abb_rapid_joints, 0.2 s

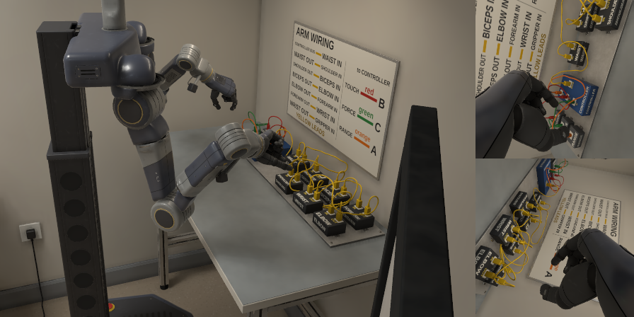R joints 26 19 11 122 62 -104 -110, 451 -246 1053, 85 0 -53, 1 100 0, 19, tips 15 23 125, 16 71 125, 6 43 74, -10 40 66, -21 39 60. L joints 69 53 -73 139 31 -104 10, 386 264 1032, 15 43 -89, -94 33 0, 19, tips 15 -23 124, 15 -70 125, 7 -43 74, -10 -40 66, -22 -39 60. Torso joints 602. Base. Camera 58 -1391 1637, 20 88 -43, 98 -21 3
T_ROB_R: MoveAbsJ [26.3,18.8,10.7,121.8,62.3,-104.0,-110.2], vmax, fine, tool0;
T_ROB_R: g_MoveTo 18.9;
T_ROB_R: Set_thumb [15.4,23.4,124.7];
T_ROB_R: Set_index [15.5,71.2,125.3];
T_ROB_R: Set_middle [5.8,43.5,73.7];
T_ROB_R: Set_ring [-10.0,39.8,66.1];
T_ROB_R: Set_little [-21.1,38.9,59.9];
T_ROB_L: MoveAbsJ [69.0,52.8,-73.2,138.8,30.6,-103.9,10.1], vmax, fine, tool0;
T_ROB_L: g_MoveTo 19.2;
T_ROB_L: Set_thumb [15.0,-22.7,124.4];
T_ROB_L: Set_index [15.3,-70.5,125.3];
T_ROB_L: Set_middle [6.6,-43.4,73.9];
T_ROB_L: Set_ring [-10.3,-40.2,66.3];
T_ROB_L: Set_little [-21.7,-38.8,59.5];
Set_torso [601.8];
Set_base [0.0,0.0,0.0];

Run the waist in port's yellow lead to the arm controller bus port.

T_ROB_R: MoveAbsJ [26.0,19.0,10.4,121.1,61.8,-103.6,-110.3], vmax, fine, tool0;
T_ROB_R: g_MoveTo 18.8;
T_ROB_R: Set_thumb [15.6,22.7,124.0];
T_ROB_R: Set_index [15.4,70.6,125.3];
T_ROB_R: Set_middle [5.7,43.5,73.9];
T_ROB_R: Set_ring [-10.1,39.7,65.9];
T_ROB_R: Set_little [-20.8,38.8,60.0];
T_ROB_L: MoveAbsJ [68.7,52.8,-73.3,137.9,30.5,-103.4,10.0], vmax, fine, tool0;
T_ROB_L: g_MoveTo 19.5;
T_ROB_L: Set_thumb [15.6,-22.4,124.4];
T_ROB_L: Set_middle [6.6,-43.4,74.1];
T_ROB_L: Set_ring [-10.3,-40.4,66.1];
T_ROB_L: Set_little [-21.0,-38.7,59.1];
Set_base [-32.6,-5.7,0.0];
